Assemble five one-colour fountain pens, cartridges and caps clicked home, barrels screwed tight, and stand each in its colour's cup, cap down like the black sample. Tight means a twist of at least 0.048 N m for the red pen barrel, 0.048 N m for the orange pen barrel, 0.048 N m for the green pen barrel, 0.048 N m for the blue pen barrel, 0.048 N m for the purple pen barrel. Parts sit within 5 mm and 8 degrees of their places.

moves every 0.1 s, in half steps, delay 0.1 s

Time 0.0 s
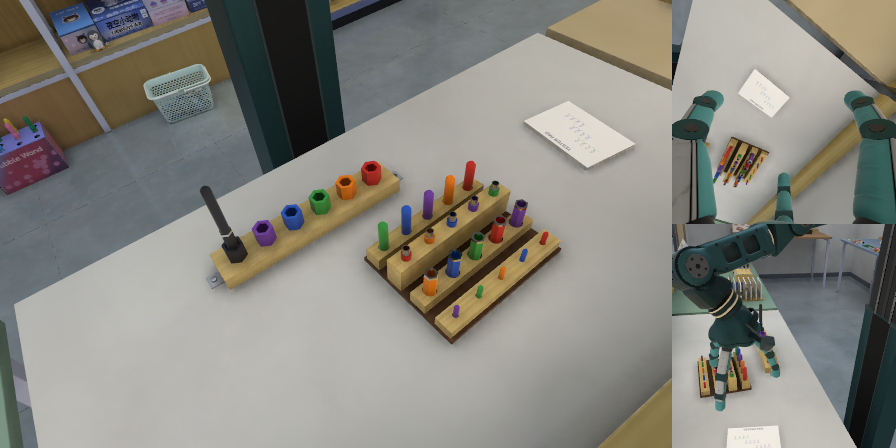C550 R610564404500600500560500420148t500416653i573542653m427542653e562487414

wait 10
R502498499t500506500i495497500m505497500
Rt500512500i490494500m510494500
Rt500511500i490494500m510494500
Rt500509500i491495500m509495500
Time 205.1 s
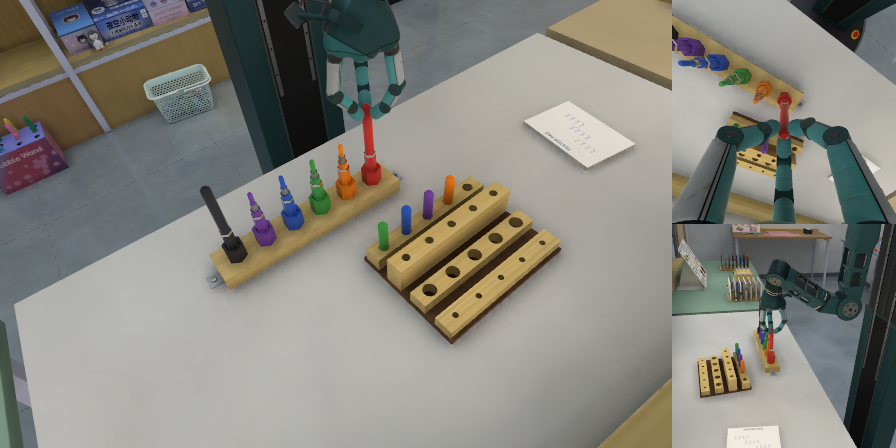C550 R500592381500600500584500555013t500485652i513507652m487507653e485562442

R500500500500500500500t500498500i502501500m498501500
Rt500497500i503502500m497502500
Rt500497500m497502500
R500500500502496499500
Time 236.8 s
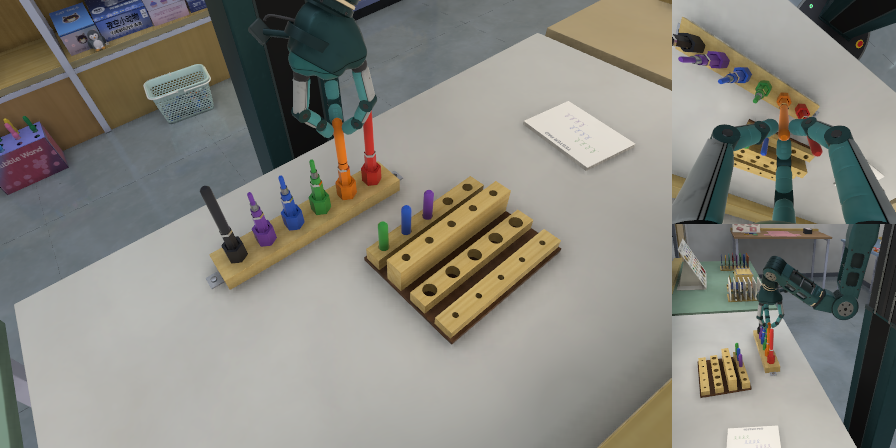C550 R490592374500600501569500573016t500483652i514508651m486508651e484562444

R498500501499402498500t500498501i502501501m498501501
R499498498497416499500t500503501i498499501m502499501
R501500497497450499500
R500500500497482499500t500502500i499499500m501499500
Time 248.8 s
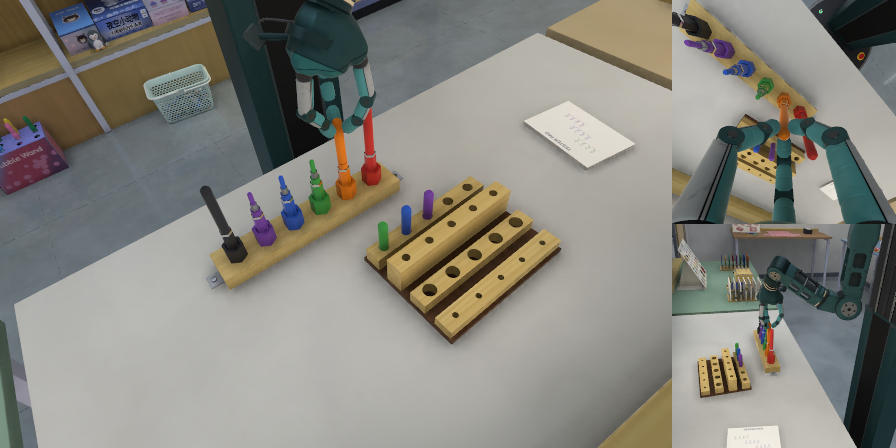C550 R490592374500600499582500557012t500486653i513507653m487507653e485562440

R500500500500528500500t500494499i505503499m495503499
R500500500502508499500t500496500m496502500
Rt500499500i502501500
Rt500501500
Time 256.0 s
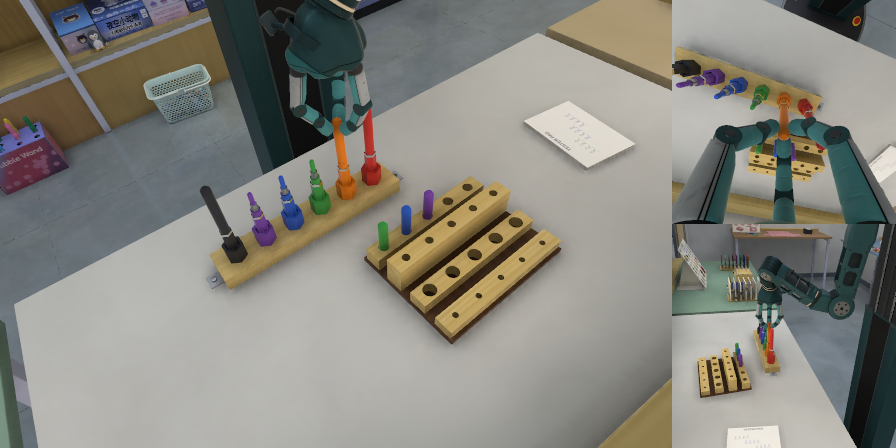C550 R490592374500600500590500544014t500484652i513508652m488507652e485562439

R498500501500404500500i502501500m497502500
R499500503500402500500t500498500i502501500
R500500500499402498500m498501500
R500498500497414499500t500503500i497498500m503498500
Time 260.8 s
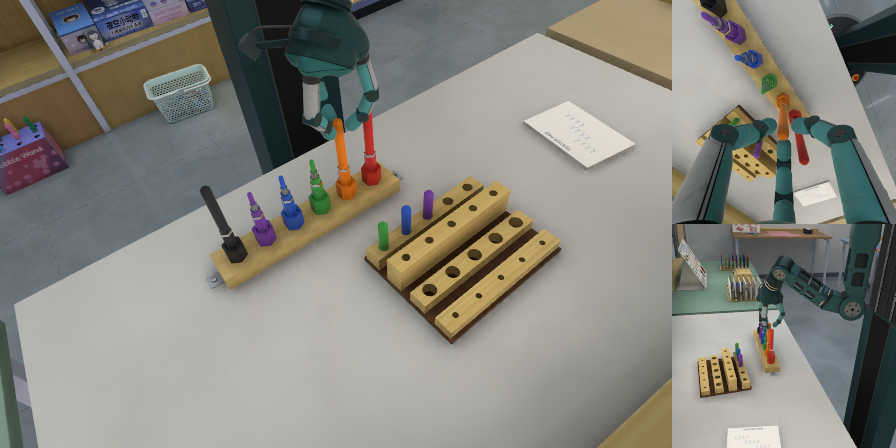C550 R490592374500600500535500594021t500481652i517510652m484509652e483562449

R499498498497458499500
Ri496498500m504498500
R501502502500496500500t500502499i496498498m504498498
R500500500500522500500t500507497i491495495m509495495
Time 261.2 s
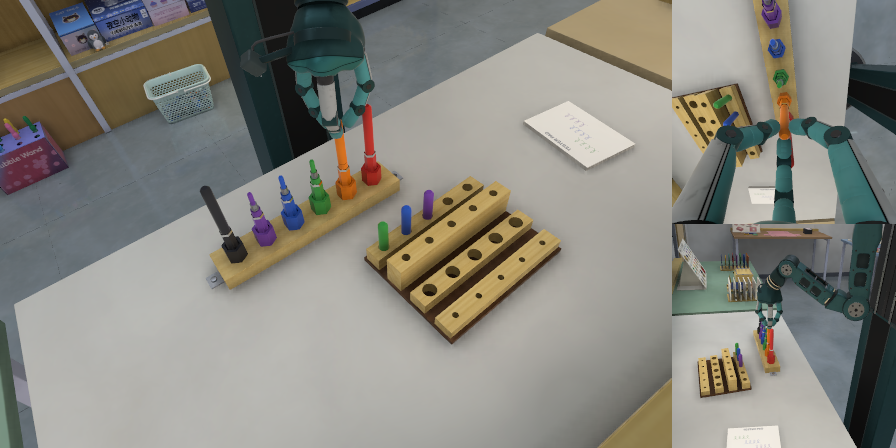C550 R490592374500600500508500600013t500486652i513508652m487507653e483562451

R500500500500560500500t500511495i486492492m514492492
R500500500500588500500t500512494i485491491m515491491
R500500500500598500500m515491491
R502500499500598500500i487492492
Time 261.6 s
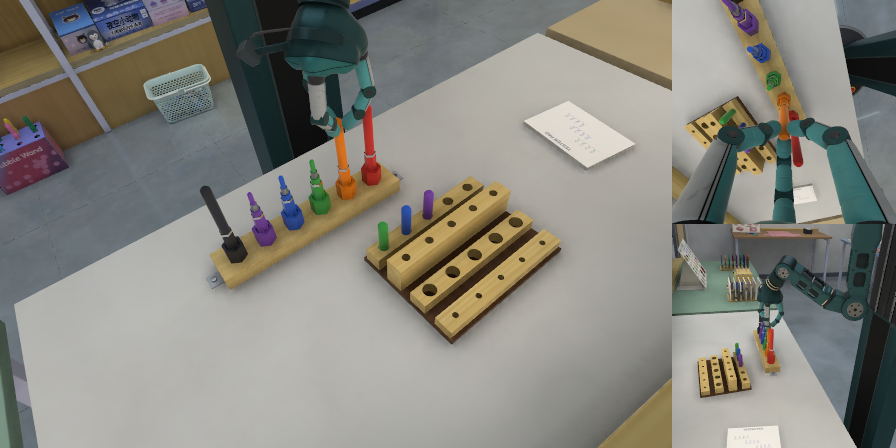C550 R490592374500600500551500586009t500488651i511506651m489507651e483562446

R502500499501598502500t500510495i487493493m514492492
R501500497501578502500t500505498i493496497m507496497
R499500498500542500500t500501500i499500500m500500501
R500500500502514499500t500499500i501500500m499500500
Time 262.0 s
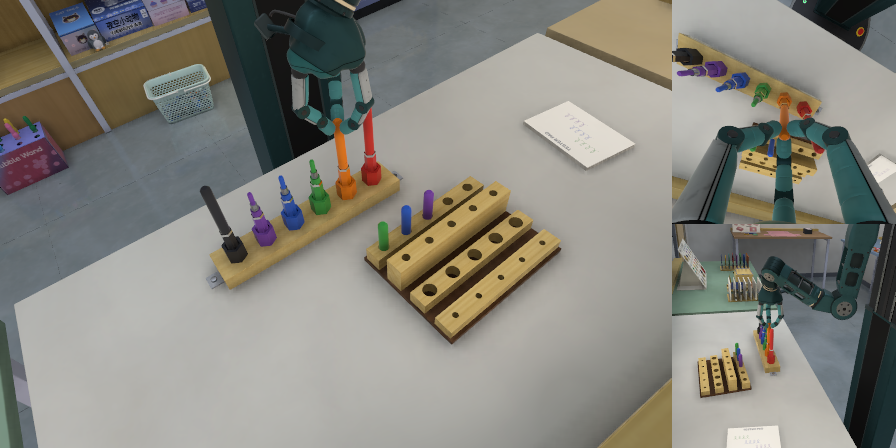C550 R490592374500600499591501541010t500487652i512507652m488507652e486562438

Rt500498499i501501499m499501499
R500500500500478500500t500498499i502501499m499501499
R500500500500440500500t500498500m498501500
R501500502500412500500i502501500m498501500
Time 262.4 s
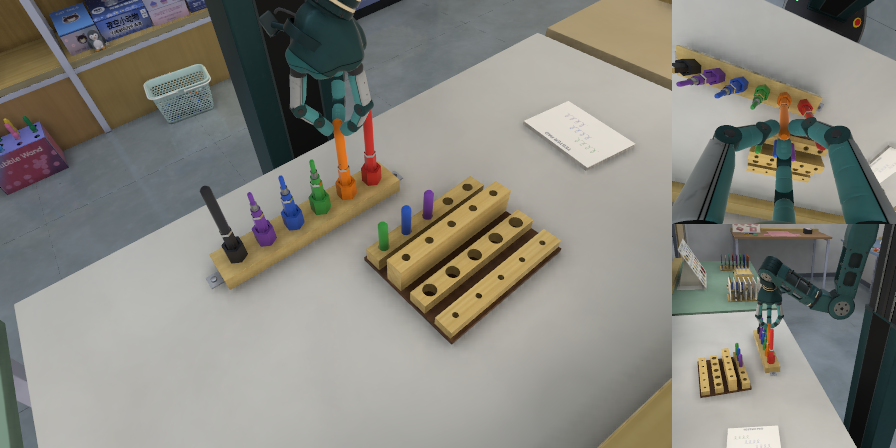C550 R490592374500600500587500548014t500485651i514508651m487508652e485562440

R499500503500404500500t500497501i502501501
R498498501500402500500m498501500
R500498500499402498500i502501501
R502500499497422499500t500504501i497498501m503498501
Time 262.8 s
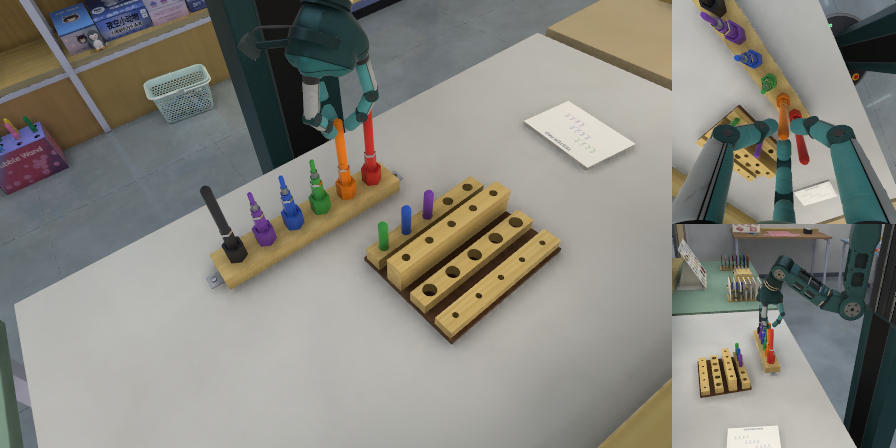C550 R490592374500600501535499594019t500482652i515509652m484509652e483562449

R499500498497458499500t500504500
R500500500500486500500t500504500i496498500
Rt500505498i495497497m505497497
R500500500500522500500t500508497i491495495m509495495
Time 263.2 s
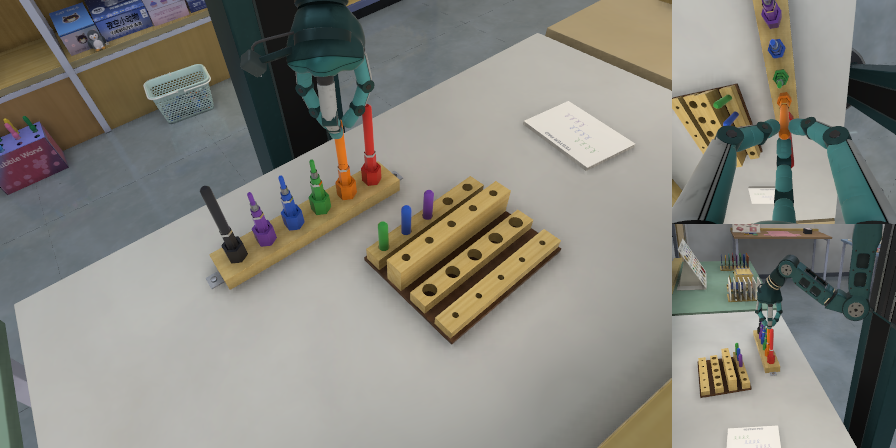C550 R490592374500600500507500600013t500486653i513507653m487507653e483562451

R498500501500560500500i491495495m509495495
R500500500500588500500m507496496
R500500500500596500500i493496496
R502500499500598500500t500505497i494496497m506497497
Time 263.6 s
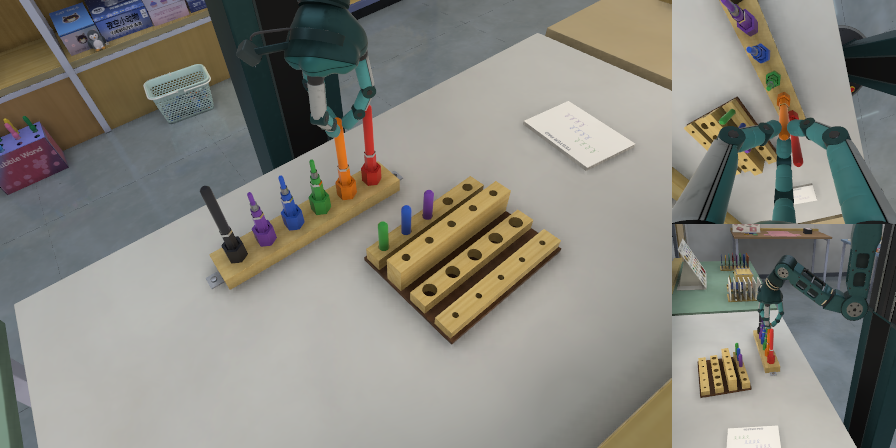C550 R490592374500600500551500586010t500487652i512507652m488507652e483562446

R502500499500598500500
R501500497501578502500t500502499i497498499m503498499
R499500498501542502500t500500501i499500500m501500500
R500500500500514500500t500499500i501500500m499500500
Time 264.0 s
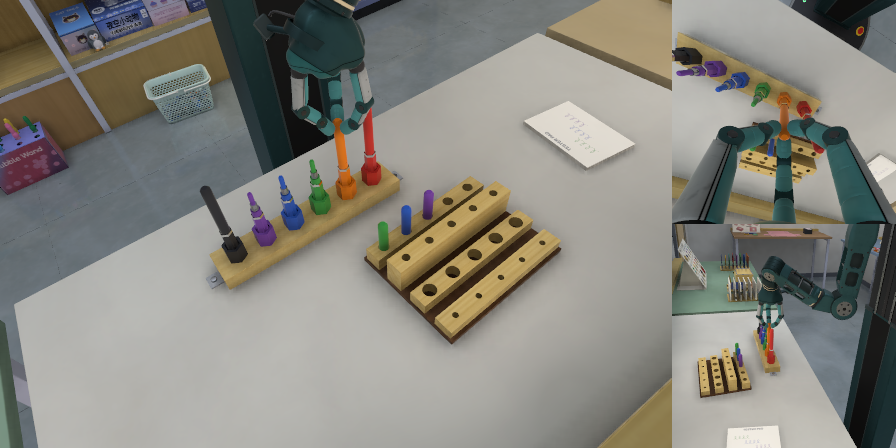C550 R490592374500600500591500540011t500487652i512507652m488507652e486562437

Rt500499500i501501500m499501500
R501500502502478499500t500498499i502501499m498501499
R500500500503440501500t500497500i502501500m498501500
R500500500500412500500t500496500i503502500m497502500
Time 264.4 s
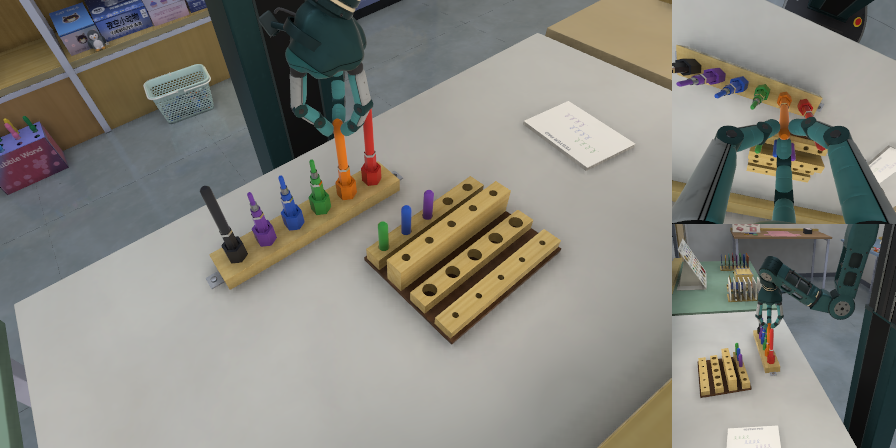C550 R490592374500600500587500549015t500485652i514508652m486508652e485562440

R498500501500404500500i502501500m498501500
R499500503499402498500t500498500
R500500500499402498500
R502498499497422499500t500505500i497498501m503498501
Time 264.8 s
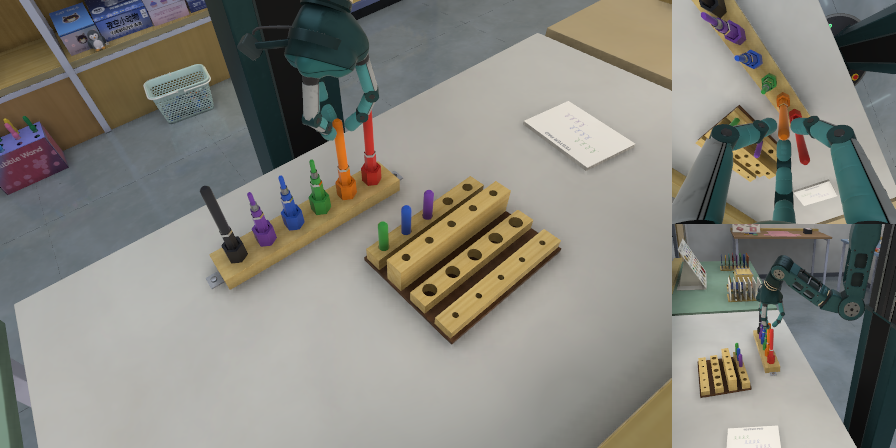C550 R490592374500600501535499594020t500481652i516509652m484509652e483562449

R499498498497458499500t500505500
R500500500i496498500m504498500
R500502500500498500500t500504498i495497497m505497497
Rt500508496i490494494m510494494
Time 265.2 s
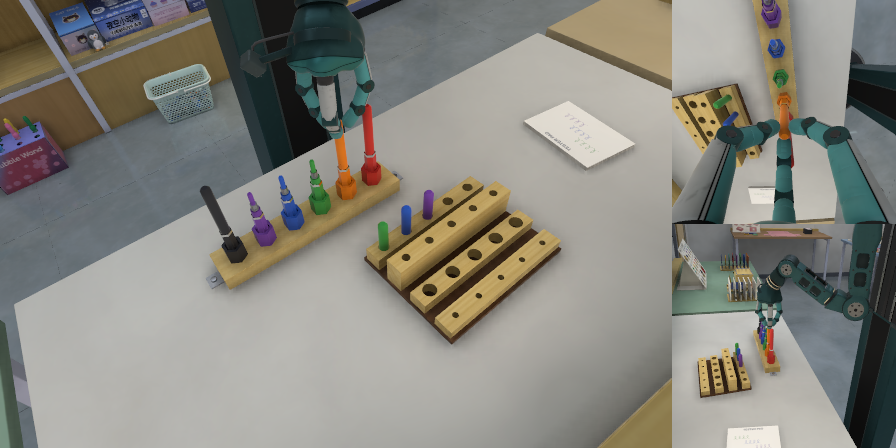C550 R490592374500600500508500600013t500486652i513507653m487508653e483562451

Rt500509496i489494494m511494494
Rt500510495i487492493m513492493
R500498500500522500500t500512494i484491491m516491491
R500500500500560500500i485491491
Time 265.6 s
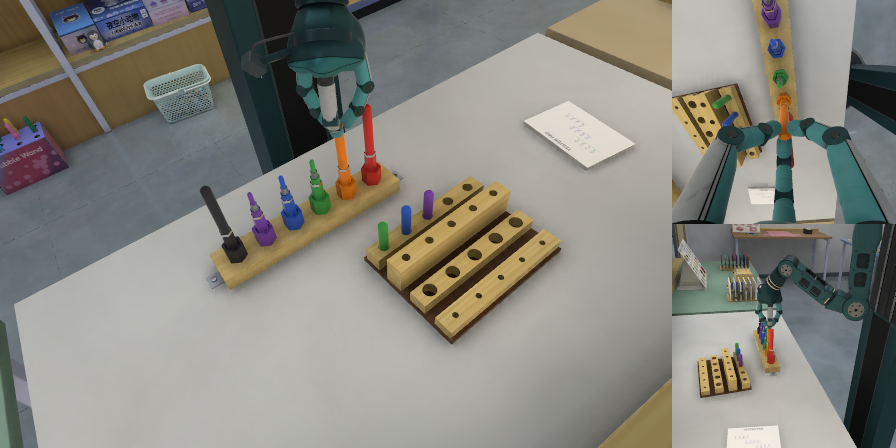C550 R490592374500600500509500600009t500488651i511507651m489507652e483562450

R500500500500586500500t500511495i486492492m514492492
R500500500500596500500t500510495i487492492m513492492
R502500499500598500500i488493493m512493493
R502500499500598500500t500509496i489493494m511493494
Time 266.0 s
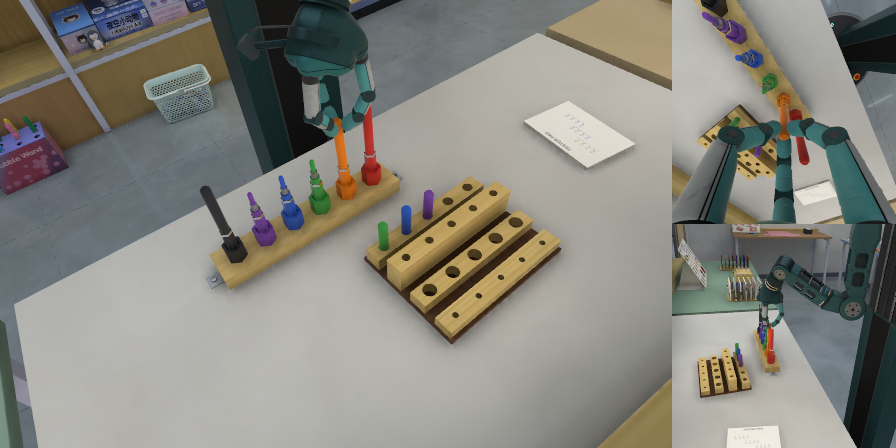C550 R490592374500600500566500575009t500488652i511506652m489507652e484562443

R500500500501578502500t500504498i494497497m506497497
R500500500501542502500t500499500i499500500m501500500
R500500500500516500500i501500500m499500500
Rt500499500i501501500m499501500
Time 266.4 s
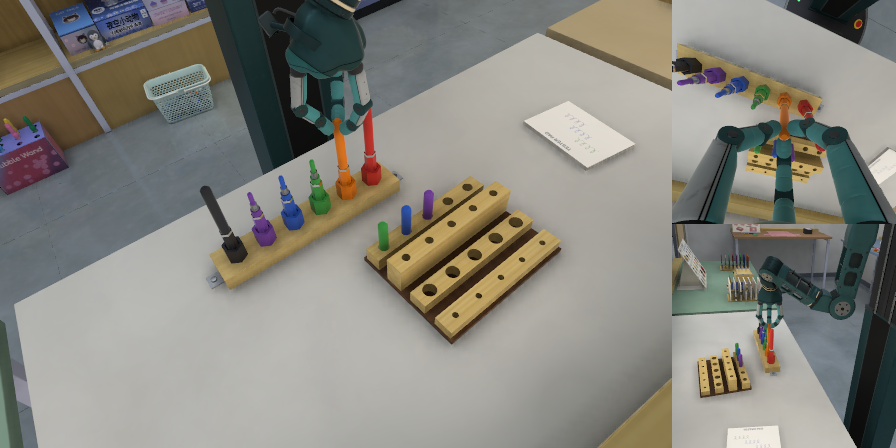C550 R490592374500600499592500538011t500486652i512507652m488507652e486562438

R500500500502478499500t500498499i502501499m498501499
R500500500503440501500t500497499i502501499m498501499
R500500500500412500500i502501500m498501500
R500500500499402498500t500498501i502501501
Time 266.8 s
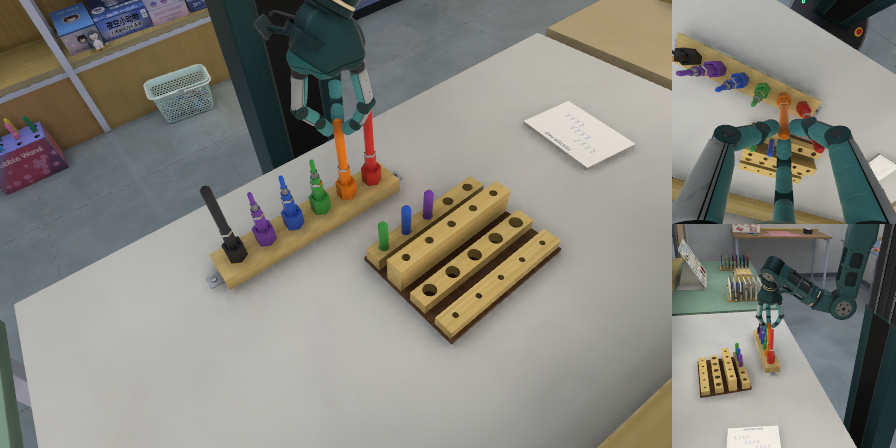C550 R490592374500600501578500562016t500484651i514508651m486508651e484562443

R501500502499402498500t500498501i502501501m498501501
R500498500497402499500
R500498500497422499500t500504501i496498501m503498501
R499500498498458501500i496498500
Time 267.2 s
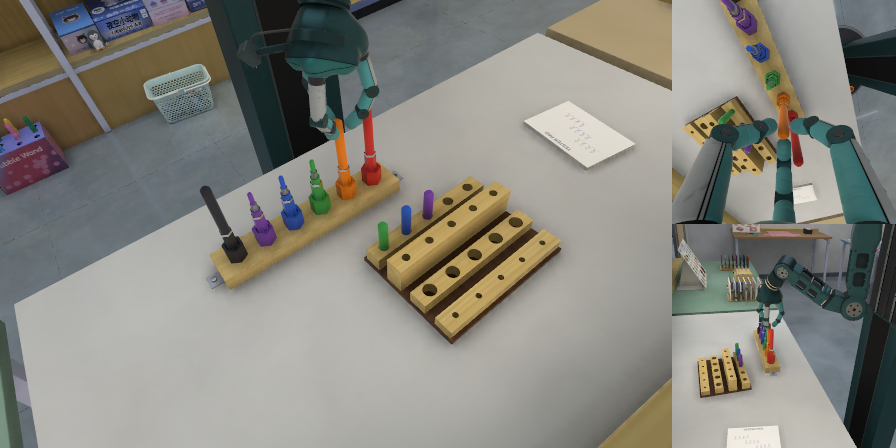C550 R490592374500600500519500598020t500482652i516509652m484509652e483562450

R500500500500486500500t500505500i495497500m504497500
Rt500506500i495497500m505497500
R498500501500522500500t500501499i499499499m502499499
R498502501500560500500t500506497i492495495m509495495
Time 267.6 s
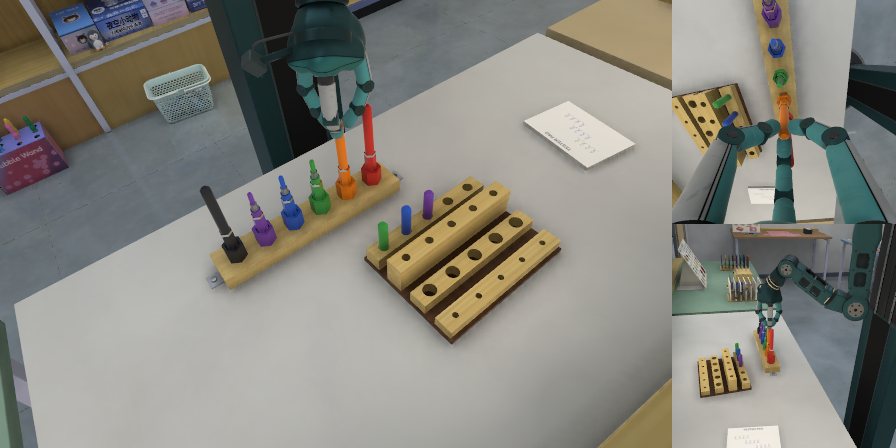C550 R490592374500600500509500600011t500487653i512507654m487507654e483562450

R500502500500588500500t500512493i485491490m516491490
R502500499500598500500t500516491i481489487m519489487
R502500499500598500500t500515492
R502498499500598500500i482490489
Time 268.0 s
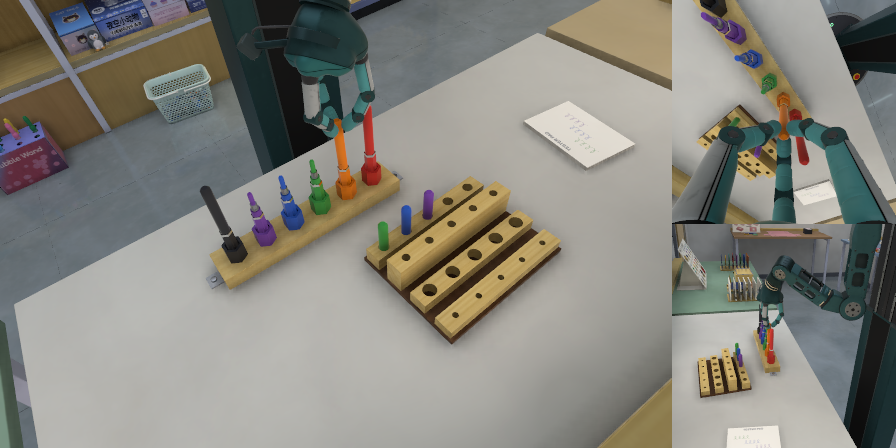C550 R490592374500600500566500575009t500488652i511506652m489507652e484562443

R502498499501578502500
R501498497501544502500
hold
R500500500500504500500
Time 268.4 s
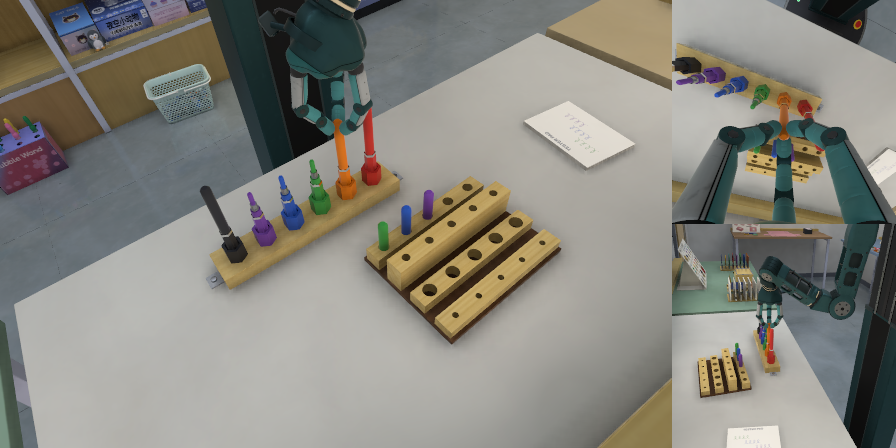C550 R490592374500600500592500538008t500488652i511506652m489506652e486562437

hold
hold
hold
hold
Rt500507497i491495495m510494495
